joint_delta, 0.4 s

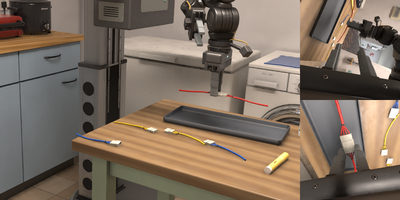R joints 107 39 -126 84 -65 17 130, 572 -382 116, -2 2 -100, 8 -100 -2, 21. L joints 106 -4 -121 129 -7 -66 -142, 410 -154 232, 54 -76 -38, 21 -31 93, 36. Torso joints 778. Camera 1032 -1566 442, -48 83 -28, 86 51 4

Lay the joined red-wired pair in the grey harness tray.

R438499531466507454487479 L497501499500505499493500 T501
